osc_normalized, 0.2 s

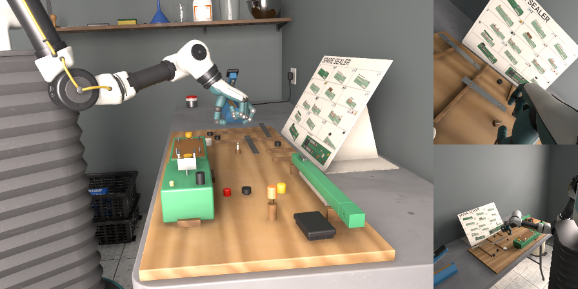R 505 -311 94, -1 0 -100, 84 -55 -1, 26, tips 16 19 107, 16 77 109, 6 44 75, -10 40 66, -21 39 60. Base. Camera -125 -1061 315, 58 77 -27, 79 -61 -5

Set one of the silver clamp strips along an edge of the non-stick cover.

[0.282, 0.031, -0.102, 0.066, -0.035, 0.012, 0.64, 0.003, -0.008, 0.000, 0.006, -0.033, 0.000, 0.000, 0.000, 0.000, 0.000, 0.000, 0.000, 0.000, 0.000, 0.000, 0.000, 0.000, 0.000]
